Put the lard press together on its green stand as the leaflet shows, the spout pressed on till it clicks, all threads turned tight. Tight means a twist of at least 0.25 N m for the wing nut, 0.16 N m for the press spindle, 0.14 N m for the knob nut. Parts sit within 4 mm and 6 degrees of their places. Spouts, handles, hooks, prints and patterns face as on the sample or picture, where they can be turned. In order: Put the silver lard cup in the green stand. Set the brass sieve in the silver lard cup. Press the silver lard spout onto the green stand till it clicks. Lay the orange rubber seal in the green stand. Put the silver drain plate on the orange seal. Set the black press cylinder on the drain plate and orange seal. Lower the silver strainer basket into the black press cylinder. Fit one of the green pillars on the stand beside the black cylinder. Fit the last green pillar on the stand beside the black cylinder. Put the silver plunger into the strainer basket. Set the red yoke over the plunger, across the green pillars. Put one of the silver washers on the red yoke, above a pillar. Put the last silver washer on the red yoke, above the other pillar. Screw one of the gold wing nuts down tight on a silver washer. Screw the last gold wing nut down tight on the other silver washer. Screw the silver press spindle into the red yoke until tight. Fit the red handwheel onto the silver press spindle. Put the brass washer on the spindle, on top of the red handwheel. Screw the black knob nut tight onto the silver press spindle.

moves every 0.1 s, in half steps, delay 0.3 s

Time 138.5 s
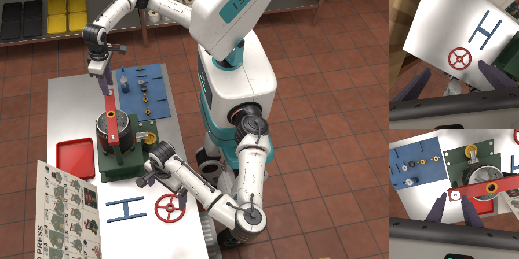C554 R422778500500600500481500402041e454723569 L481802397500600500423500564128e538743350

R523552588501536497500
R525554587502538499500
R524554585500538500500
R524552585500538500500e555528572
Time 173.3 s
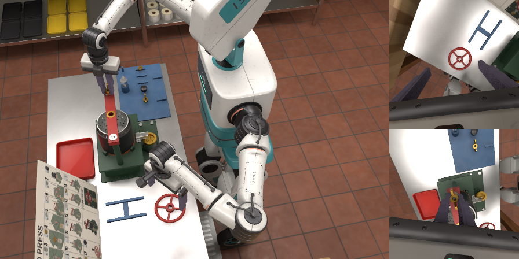C554 R421784497500600500598500479020e460706561 L481801397500600500423500564128e538742350

R500500500500500500520
hold
hold
hold
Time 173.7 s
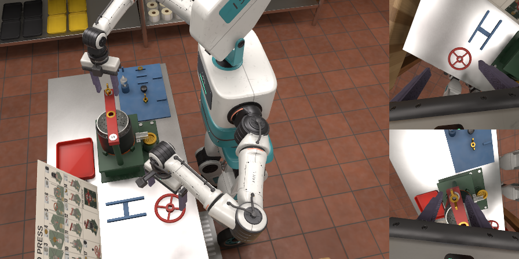C554 R421784497500600500597500477063e460706561 L481801397500600500423500564128e538742350

R500500500500474500500e499500498
R500500500500446500500
R500500500500422500500
R500500500500406500500
R500500500500398500500e490520507
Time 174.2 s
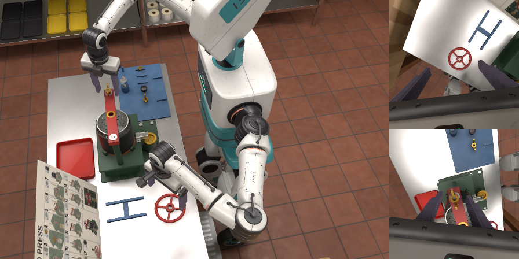C554 R421784497500600500600500491063e460706561 L481801397500600500423500564128e538742350

R500500500500396500500
R500500500500396500500
R501502502502396499500e493516503
R500502500500396500500
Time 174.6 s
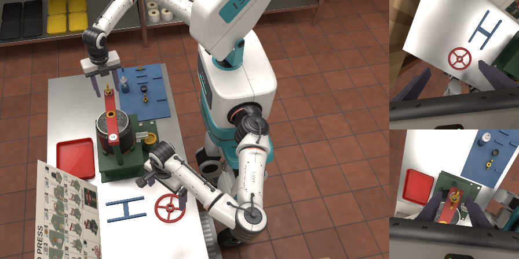C554 R421784497500600500582500558063e457711563 L481802397500600500423500564128e538743350

R500500500500396500500
R500500500500396500500e493516503
R500500500500396500500
R500500500500396500500
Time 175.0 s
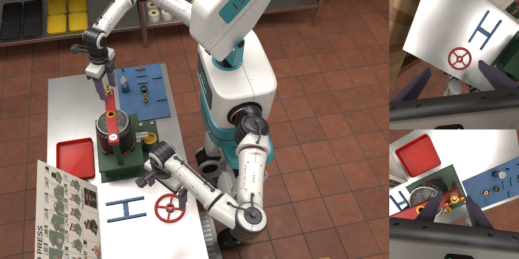C554 R421784497500600500517500599063e455716564 L481801397500600500423500564128e538743350

R500500500500396500500e494514501
R500500500500396500500
R500498500501396502500
R500500500500396500500e496512500
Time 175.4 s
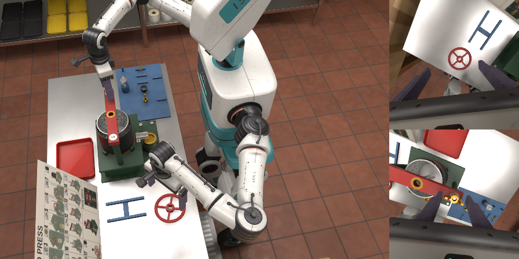C554 R421784497500600500442500581063e454719565 L481801397500600500423500564128e538743350

R500500500500396500500
R500500500500396500500
R500500500500396500500e496512500
R499500498500396500500
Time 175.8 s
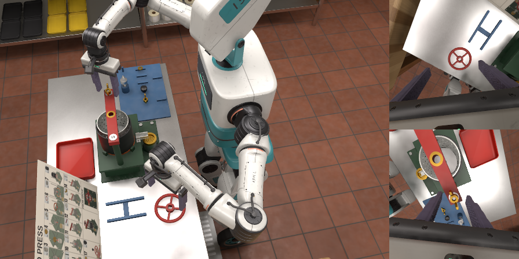C554 R421784497500600500401500516063e453722565 L481802397500600500423500564128e538743350

R500502500500396500500
R500502500500396500500e496510502
R500500500500396500500
R500498500500396500500
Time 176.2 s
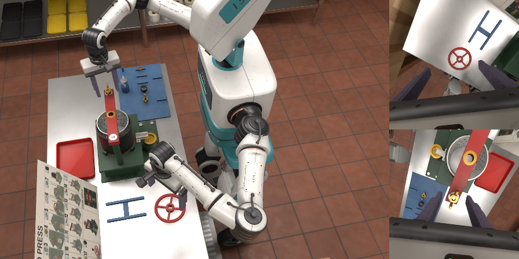C554 R421784497500600500419500441063e451726565 L481801397500600500423500564128e538743350

R500500500500396500500e498510501
R500502500498396501500
R500500500498396501500
R500500500500396500500e497508499
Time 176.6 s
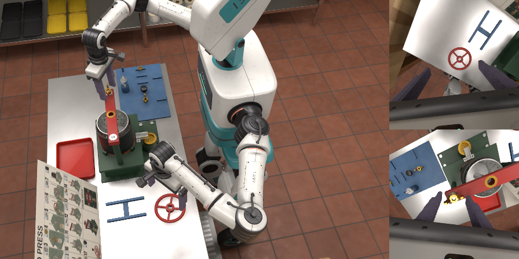C554 R421784497501600500485500401063e451728565 L481801397500600500423500564128e538743350

R500500500500400500460
R500500500500414500460
R500500500500436500460
R500500500500464500500
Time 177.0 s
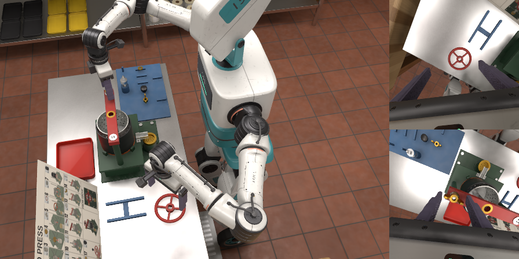C554 R421784497500600500559500419063e450730565 L481801397500600500423500564128e538742350

R500500500500488500460
R500500500500498500480
hold
hold
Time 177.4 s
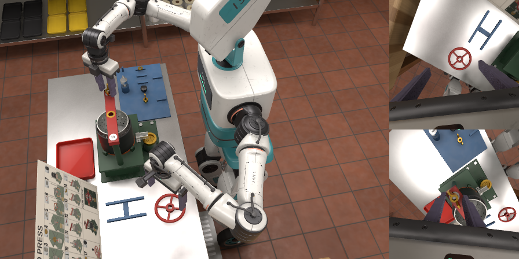C554 R421784497500600500586500449024e450731565 L481801397500600500423500564128e538743350

hold
R500500500500526500500e503490501
R500500500500554500500
R500500500500578500500
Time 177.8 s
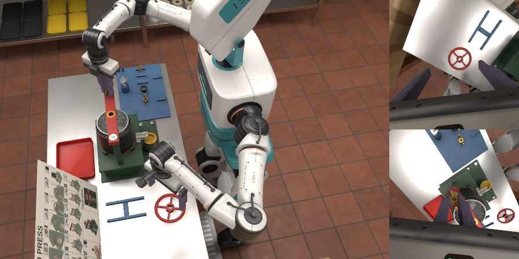C554 R421784497500600500586500449020e450731565 L481801397500600500423500564128e538743350

R500500500500594500500e503490501
R500500500500602500500
R500500500500604500500
R499500498500604500500e504486500
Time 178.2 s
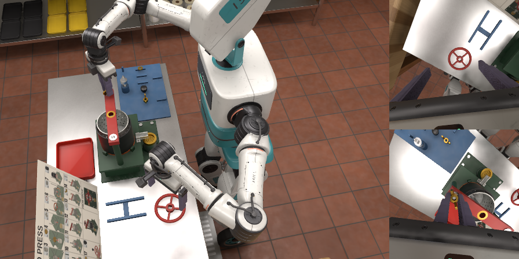C554 R421784497500600500547500412020e450729565 L481801397500600500423500564128e538742350

R499500498500604500500
R501500497500604500500
R501500497500604500500e504486498
R501500497500604500500
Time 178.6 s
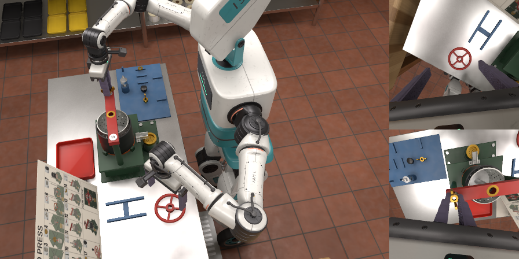C554 R421784497500600500471500404020e451727565 L481801397500600500423500564128e538742350

R501500497500604500500
R499500498500604500500e505484496
R498500496500604500500
R498500496500604500500
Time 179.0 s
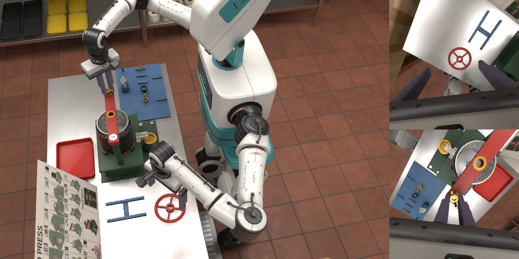C554 R421784497500600500412500453020e452725566 L481801397500600500423500564128e538742350

R498500496500604500500e505484496
R498500496500604500500
R498500496500604500500
R498500496500604500500e505484496
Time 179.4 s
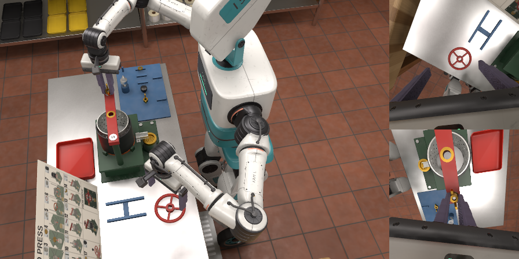C554 R422784497500600500404500530020e453721565 L481801397500600500423500564128e538743350

R498500496500604500500
R497500497500604500500e507482495
R497500497500604500500
R497500497500604500500
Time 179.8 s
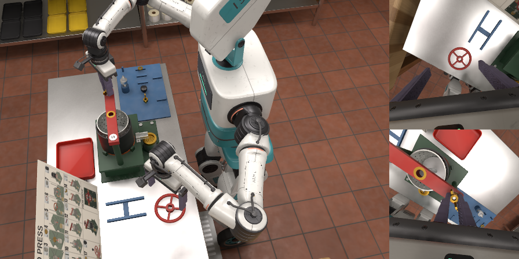C554 R422784497500600500453500588020e454718565 L481801397500600500423500564128e538742350

R497500497501604502500e508480494
R497500499501604502500
R497500499501604502500e510478493
R497500499500604500500
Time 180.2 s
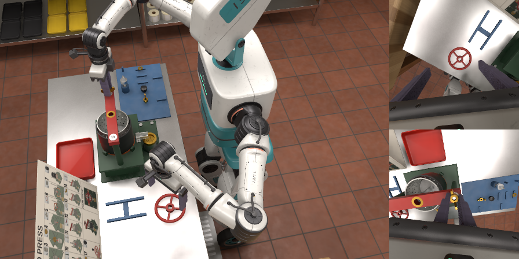C554 R422784497500600500530500596020e456714564 L481801397500600500423500564128e538742350

R497500499500604500500e511478491
R497500499500604500500
R497500499501602502500
R498500501501586502500e509480492
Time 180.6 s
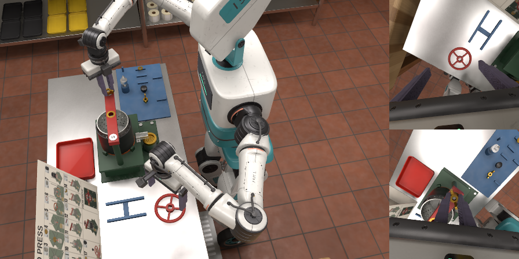C554 R422784497500600500588500547020e458710562 L481801397500600500423500564128e539743350

R498500501500566500540
R498500501500538500540
R500500500500514500540
R500500500500504500540
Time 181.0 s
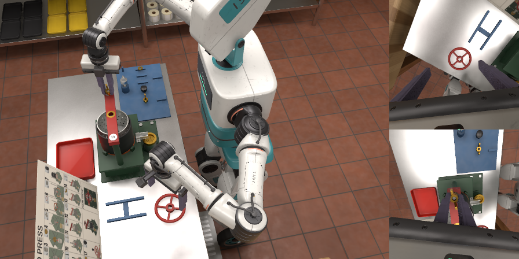C554 R421784497500600500599500484020e460706561 L481801397500600500423500564128e538742350

R500500500500500500540
R500500500500500500529
hold
hold
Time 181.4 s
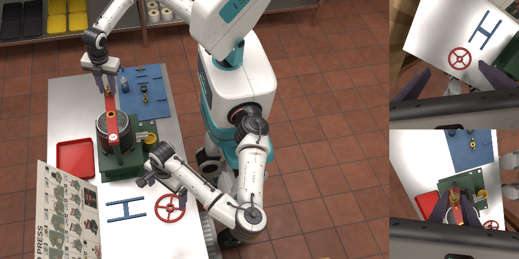C554 R421784497500600500597500477056e460706561 L481801397500600500423500564128e538742350

hold
hold
hold
hold
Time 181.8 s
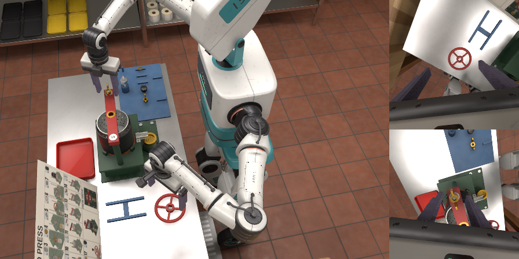C554 R421784497500600500597500477063e460706561 L481801397500600500423500564128e538742350

R500500500500474500500
R500500500500444500500e495508502
R500502500500418500500
R500500500500402500500
R500500500500394500500e490520507
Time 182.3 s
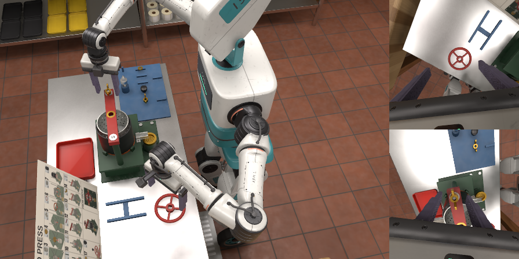C554 R421784497500600500600500497063e459707561 L481801397500600500423500564128e538742350

R500500500500392500500
R500500500500392500500
R498500501500392500500e493518505
R500500500500392500500
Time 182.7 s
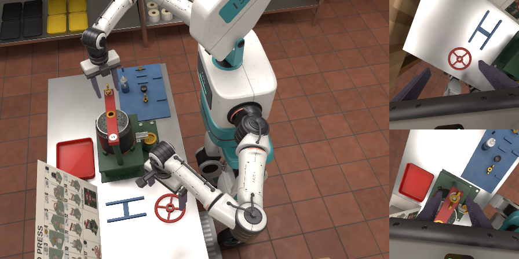C554 R421784497500600500573500568063e457712563 L481801397500600500423500564128e539742350

R502500499500392500500
R500500500500392500500e493516503
R500500500500392500500
R500500500500392500500
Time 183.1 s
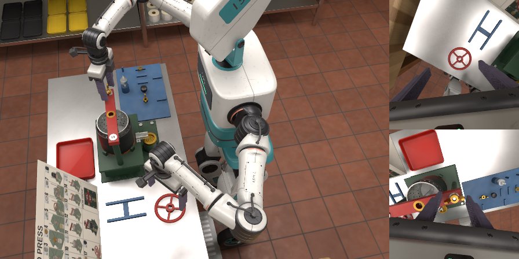C554 R421784497500600500500500600063e455716564 L481801397500600500423500564128e538743350

R500502500500392500500e495514502
R498500501500392500500
R500500500500392500500
R500500500500392500500e495516502
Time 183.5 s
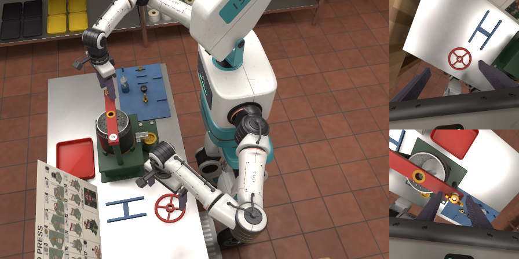C554 R421784497500600500427500569063e453720565 L481801397500600500423500564128e538743350

R500500500500392500500
R500500500500392500500e496512502
R500500500500392500500
R500500500500392500500e498508501
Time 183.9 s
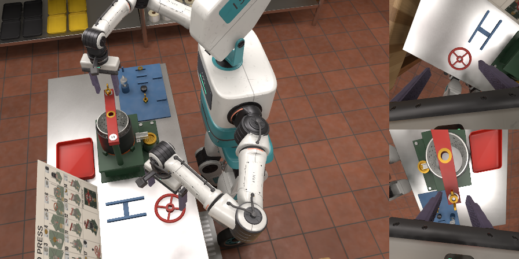C554 R421784497501600500400501494063e452723565 L481801397500600500423500564128e538742350

R500500500498392501500
R500500500498392501500
R500500500500390500500e497508499
R500500500500390500500
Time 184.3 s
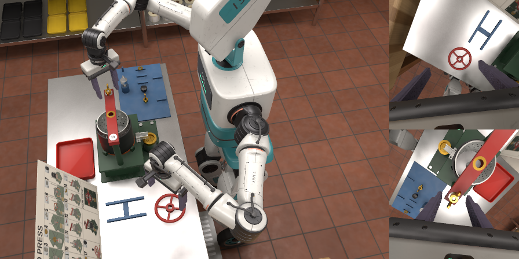C554 R421784497500600500436500423063e451726565 L481802397500600500423500564128e538743350

R499500498500392500500
R500502500500392500500
R500500500500396500460e498506501
R500500500500412500460
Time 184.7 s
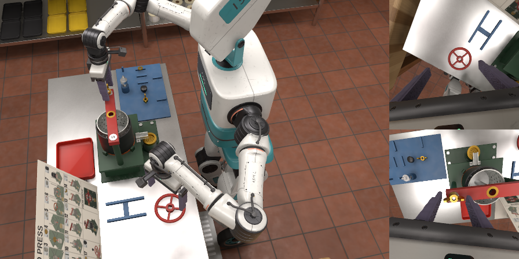C554 R421784497500600500513500401063e450729565 L481801397500600500423500564128e538743350

R500498500498432501460
R500500500498462501462
R499500503500488500500
hold
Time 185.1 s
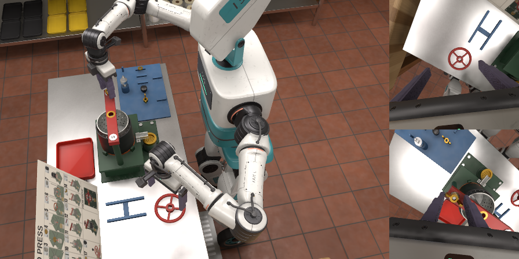C554 R421784497500600500572500431029e450731565 L481802397500600500423500564128e539742350

hold
hold
hold
R500502500500524500504
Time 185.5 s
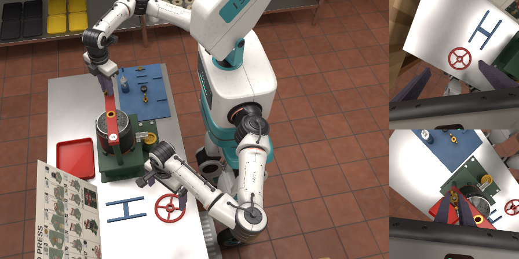C554 R421784497500600500576500435020e450731565 L481801397500600500423500564128e538742350

R500502500500552500500
R500502500500576500500e504486500
R500502500500592500500
R500502500500598500500
R500502500500600500500
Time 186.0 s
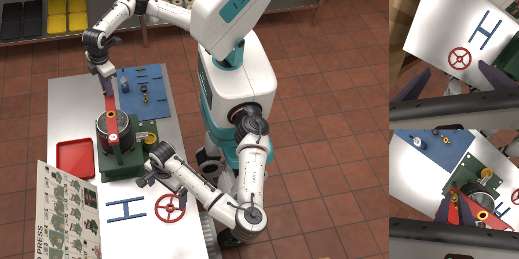C554 R421784497500600500549500413020e450729565 L481802397500600500423500564128e538743350

R501502497500600500500e504484498
R501502497500600500500
R501502497500600500500
R501502497500600500500
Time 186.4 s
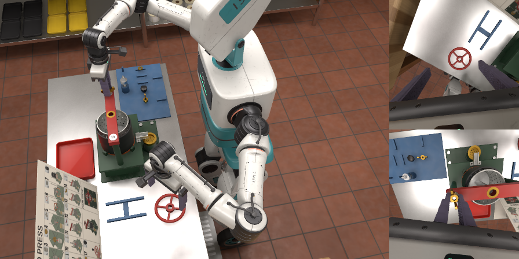C554 R421784497500600500476500403020e451727565 L481801397500600500423500564128e538743350

R501502497500600500500e504486498
R501502497500600500500
R500502496500600500500
R498502496500598500500e505486496
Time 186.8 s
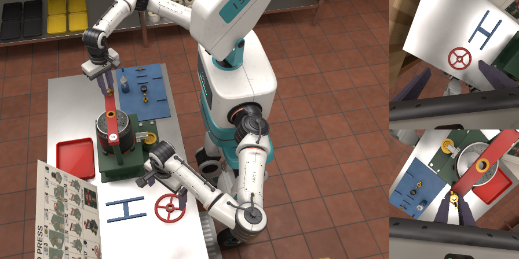C554 R421784497500600500416500446020e452725566 L481801397500600500423500564128e538743350

R498502496500582500500
R498502496500562500500
R498502496500536500500
hold
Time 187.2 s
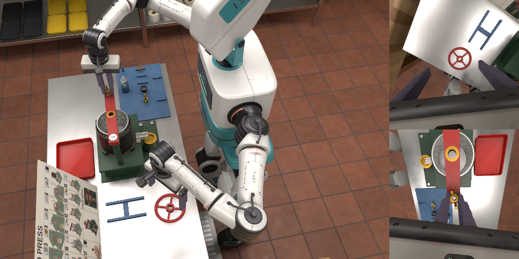C554 R422784497500600500401500513020e453722565 L481801397500600500423500564128e538743350

hold
R499502498498508501500
R499502498498512501500
R499502498500510500500
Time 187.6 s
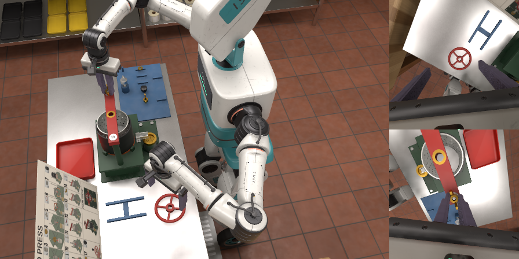C554 R421784497500600501404500527020e453722565 L481801397500600500423500564128e538743350

hold
hold
R499502498498502501514
hold
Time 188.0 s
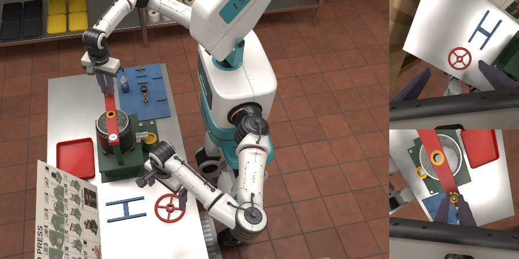C554 R421784497500600501405500532020e453722565 L481801397500600500423500564128e538743350

hold
hold
hold
hold
R500482500
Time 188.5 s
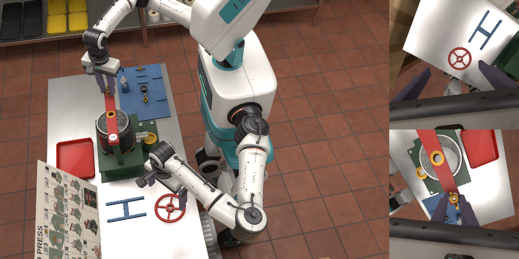C554 R421784497500600500405500533034e453722565 L481801397500600500423500564128e538743350

R500460500
R502442505e509472496
R507436512502496499504e514470503
R520464531502490499500e515484524
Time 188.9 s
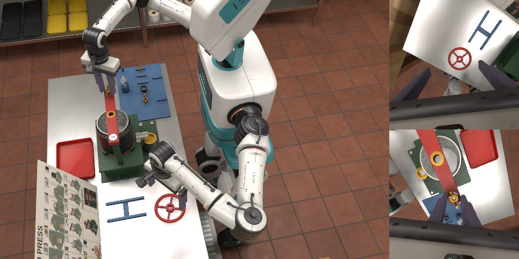C554 R421780497500600500406500533034e453721565 L481801397500600500423500564128e538743350

R530502548500484500500
R535534561499482498500
R540554566499480498500
R542562567500478500500
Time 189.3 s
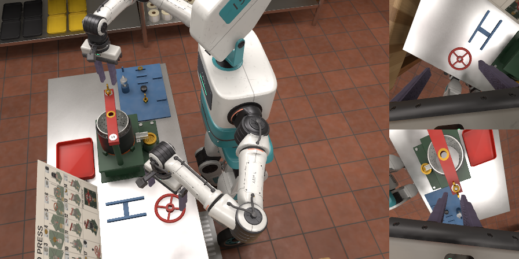C554 R425773503499600500403499526038e457717571 L481802397500600500423500564128e539743350

R543562569500478500500
R540564567502478499500
R540568566502480499500e539536564
R537572560501480497500e542534560
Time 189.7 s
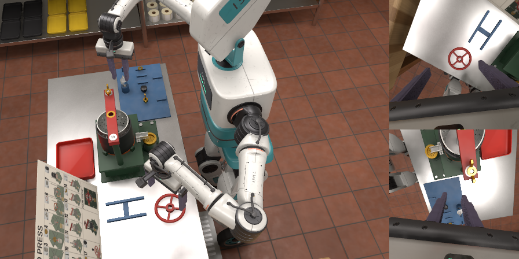C554 R434786518499600499401499510038e462726588 L481801397500600500423500564128e539743350

R535576555499482498500
R530584548500486500500
R527588541502488499500
R521592532502488499500
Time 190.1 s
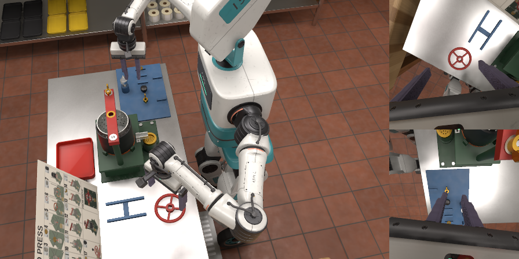C554 R443801531500600499400500495038e471734601 L481801397500600500423500564128e539743350

R516594526500492500500
R510594518500494500500
R507590510e498522501
R502572505e491514495
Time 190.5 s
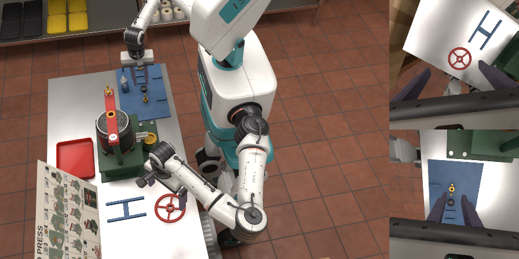C554 R447822539500600500401500487038e477743607 L481801397500600500423500564128e539743350

R501548502
R500524500
hold
hold
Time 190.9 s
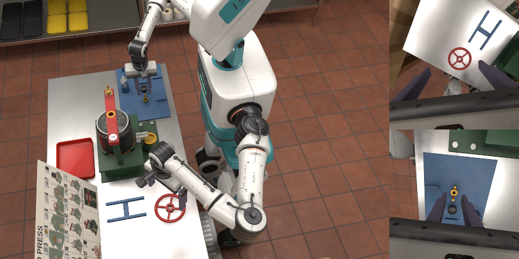C554 R448838540500600500401500486038e475747606 L481801397500600500423500564128e538742350

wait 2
R500510500
R501524502
R501538502
R500542500
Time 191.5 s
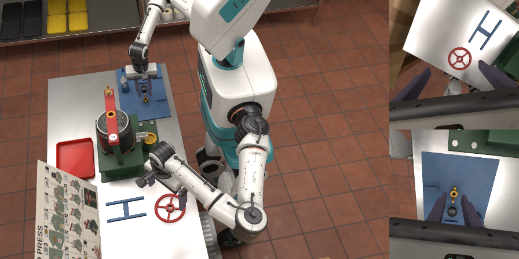C554 R448839540500600500401500486038e475748606 L481801397500600500423500564128e539742350

R500536500
R500524500
R498512501
hold
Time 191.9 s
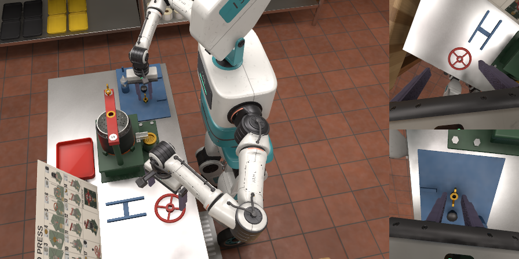C554 R448847540500600500401500486038e473751605 L481801397500600500423500564128e539742350

hold
R500500500498502501475
hold
R500500500500500500500
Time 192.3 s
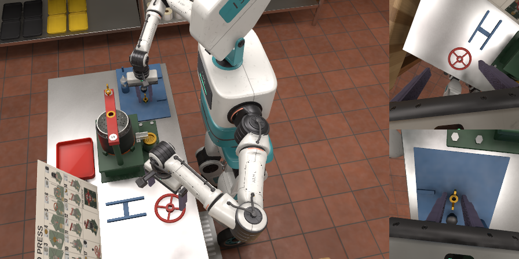C554 R448849540500600500401500486038e473751604 L481801397500600500423500564128e539742350

hold
hold
hold
R501480497
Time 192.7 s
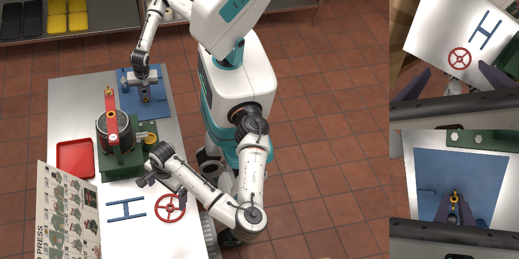C554 R448849540500600500401500486021e473751605 L481801397500600500423500564128e539742350

R501458493
R506440473e491476493 Le500502500
R511432450500498500500
R513432429502496499500
